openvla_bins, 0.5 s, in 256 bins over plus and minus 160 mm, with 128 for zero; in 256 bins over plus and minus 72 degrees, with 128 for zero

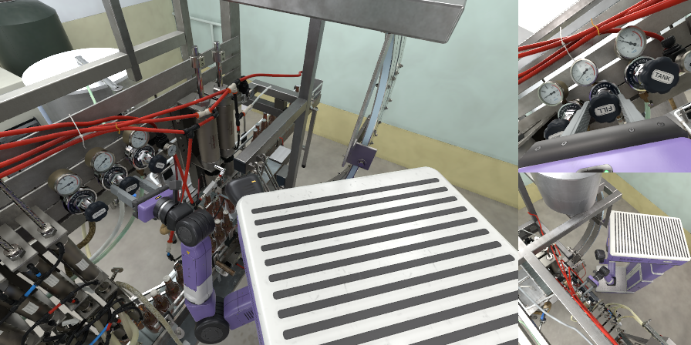R -382 36 753, -85 -39 35, 49 -35 79, 57. Camera 2156, 3 -70 -71

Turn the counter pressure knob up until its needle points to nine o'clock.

128 127 128 126 127 129 110
